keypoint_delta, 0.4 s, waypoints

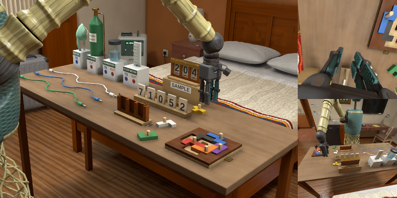R 254 547 1462, 1 100 0, -79 1 -61, 34. Camera 665, 1 36 93, 100 -1 0

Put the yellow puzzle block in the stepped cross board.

R484516625502501497496501505
